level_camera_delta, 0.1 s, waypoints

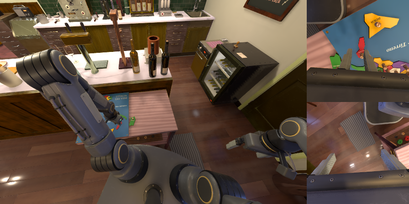R 391 479 89, 0 100 0, -96 0 28, 110. L -261 698 311, 0 100 0, -93 0 38, 27. Base. Camera 766, 0 81 59, 100 0 0

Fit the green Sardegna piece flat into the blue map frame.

R501500500500500500500 L549500533500499500500 B501500500
